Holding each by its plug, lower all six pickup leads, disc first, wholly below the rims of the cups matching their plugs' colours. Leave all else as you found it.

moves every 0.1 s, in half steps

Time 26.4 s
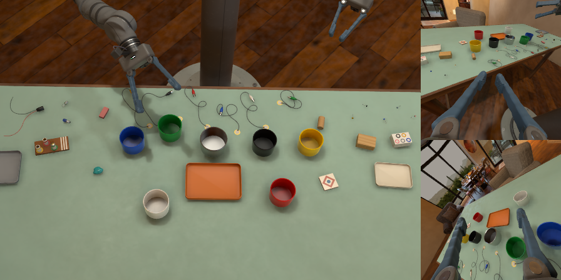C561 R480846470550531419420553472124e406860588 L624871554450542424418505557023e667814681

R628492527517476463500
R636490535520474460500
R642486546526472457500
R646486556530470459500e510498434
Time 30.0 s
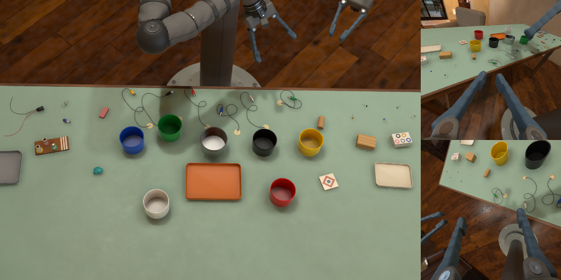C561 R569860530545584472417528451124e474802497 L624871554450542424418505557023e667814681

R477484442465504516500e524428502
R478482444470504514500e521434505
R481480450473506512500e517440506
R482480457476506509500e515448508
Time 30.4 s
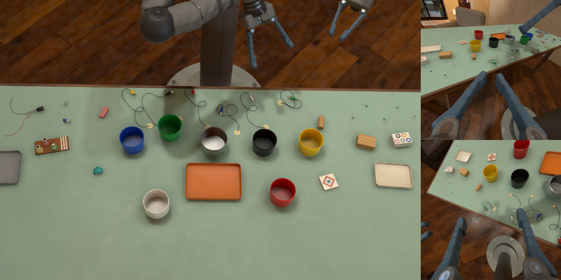C561 R565857521538581455414512450124e477791497 L624871554450542424418505557023e667814681

R485480463478504509500e514456506
R486482470483504508500e511464506
R490486474486504505500e508470506
R494490481490502504500
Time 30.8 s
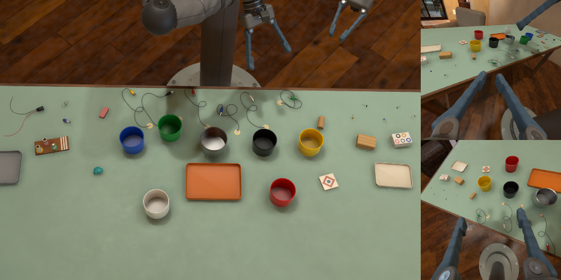C561 R562854515533577445413502451124e479784498 L624871554450542424418505557023e667814681

R495494488
hold
hold
R500500500
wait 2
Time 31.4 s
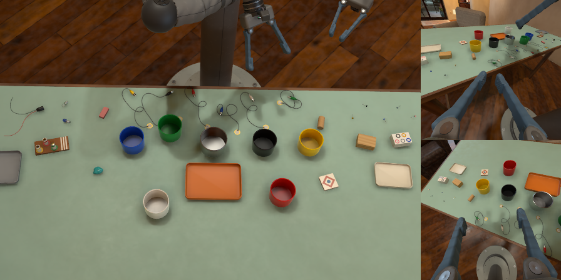C561 R562853513532576443413500451124e479783499 L624871554450542424418505557023e667814681

R494514505500500500460
R488532508500502500460
R487558509500502500460
R490578507
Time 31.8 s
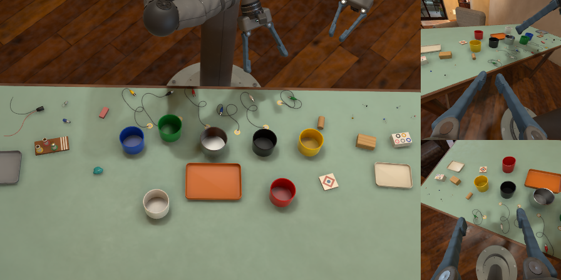C561 R560859515531576443412500452117e480786498 L624871554450542424418505557023e667814681

R490594504
R487602504499500499460
R473600512499498499460
R460594518500498500460
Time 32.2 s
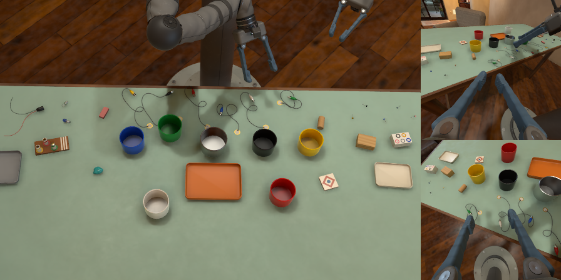C561 R557877516532575442412500452084e481799497 L624871554450542424418505557023e667814681

R450580522500500500460
R451566518500500500460
R466550510500500500460
R482538501
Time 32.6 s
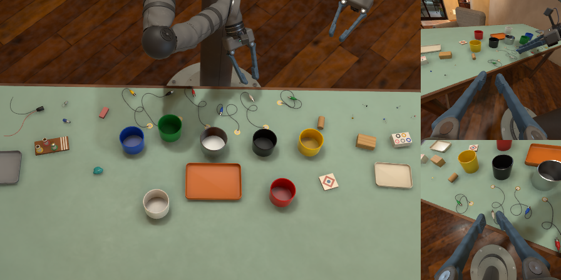C561 R550888518532575442412500452023e477810497 L624871554450542424418505557023e667814681

R494522497
hold
hold
hold
R508518488
